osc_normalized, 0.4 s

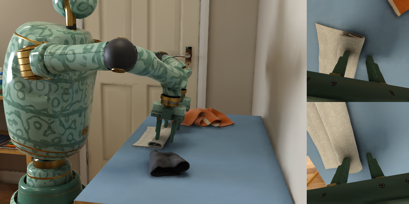R 486 -85 833, -13 0 -99, 99 -3 -13, 39. L 487 88 829, -13 1 -99, 99 -1 -13, 39. Base. Camera 684 -1292 1217, -19 96 -21, 98 20 1

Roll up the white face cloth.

[-0.007, 0.001, -0.096, 0.000, 0.000, 0.000, 0.29, -0.001, -0.002, -0.083, 0.000, 0.000, 0.000, 0.29, 0.000, 0.000, 0.000]
